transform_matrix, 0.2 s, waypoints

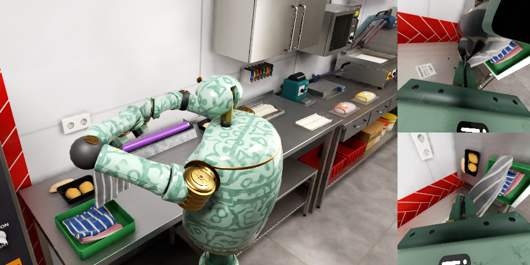R 475 -38 434, 72 3 -69, -69 8 -72, 8. L 491 81 438, 71 4 -70, -70 8 -71, 4. Base. Camera -272 945 1105, 33 -81 -48, -92 -39 3
right matrix: -0.032 -0.692 0.721 0.475 -0.996 0.082 0.034 -0.038 -0.082 -0.717 -0.692 0.434; gripper: 0.008
left matrix: -0.026 -0.699 0.715 0.491 -0.996 0.077 0.039 0.081 -0.082 -0.711 -0.698 0.438; gripper: 0.004
base: 0.000 0.000 0.000

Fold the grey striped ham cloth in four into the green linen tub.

right matrix: -0.014 -0.691 0.722 0.491 -0.997 0.066 0.044 -0.030 -0.078 -0.719 -0.690 0.436; gripper: 0.005
left matrix: -0.069 -0.693 0.718 0.512 -0.995 0.102 0.003 0.088 -0.075 -0.714 -0.696 0.439; gripper: 0.006
base: 0.000 0.000 0.001
